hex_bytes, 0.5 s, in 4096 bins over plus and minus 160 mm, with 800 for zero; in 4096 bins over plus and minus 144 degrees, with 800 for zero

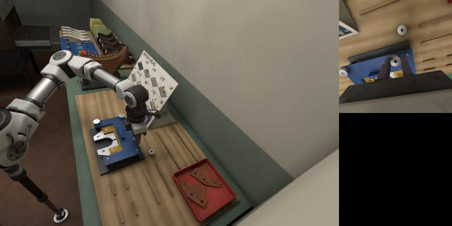R -64 542 441, 1 100 1, 45 0 -90, 27. Base. Camera 649, 10 65 76, 99 -15 0

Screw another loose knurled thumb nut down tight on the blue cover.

39B9107788007FE553FFF800800800
